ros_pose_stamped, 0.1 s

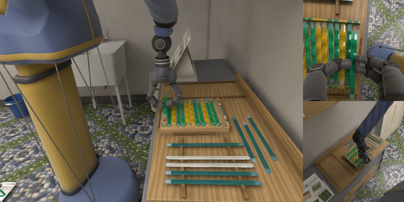R 553 -65 70, 2 -11 -99, -97 -25 0, 7, tips 0 -16 159, 15 14 160, -15 14 160. Base. Camera 796 -790 499, -34 82 -46, 94 34 -9
pose: {position: {x: 0.5531, y: -0.0647, z: 0.0701}, orientation: {x: 0.788, y: -0.613, z: 0.042, w: 0.035}}
gripper: {position: 0.0068}
thumb: {thumb_x: 0.0000, thumb_y: -0.0157, thumb_z: 0.1586}
index: {index_x: 0.0152, index_y: 0.0136, index_z: 0.1599}
middle: {middle_x: -0.0152, middle_y: 0.0137, middle_z: 0.1603}
base: {forward: 0.0000, left: 0.0000, turn_left: 0.000}

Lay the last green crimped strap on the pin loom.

pose: {position: {x: 0.5531, y: -0.0683, z: 0.0660}, orientation: {x: 0.788, y: -0.613, z: 0.043, w: 0.037}}
gripper: {position: 0.0000}
thumb: {thumb_x: 0.0000, thumb_y: -0.0116, thumb_z: 0.1562}
index: {index_x: 0.0152, index_y: 0.0105, index_z: 0.1586}
middle: {middle_x: -0.0152, middle_y: 0.0103, middle_z: 0.1585}
base: {forward: 0.0000, left: -0.0001, turn_left: 0.000}
